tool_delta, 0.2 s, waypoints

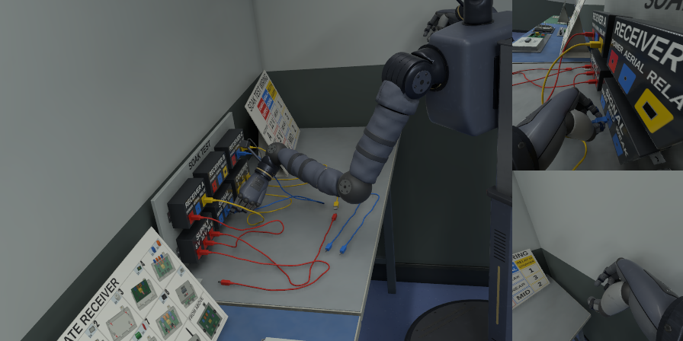R 540 570 2129, -65 75 12, -7 -21 97, 13, tips 15 27 124, 15 66 126, 6 44 74, -10 40 66, -22 39 59. L -207 890 1618, -64 75 17, 23 -2 97, 0, tips 15 -38 124, 16 -58 125, 6 -45 63, -10 -43 56, -22 -42 51. Base. Camera 953, -6 43 90, 99 15 0

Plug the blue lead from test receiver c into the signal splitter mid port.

R502501502500500500499t500500500i500500499m500500499r500500500l500500499 L505502507504501495501t508472487i506529486m500500500r500500500l500500500 B500500500
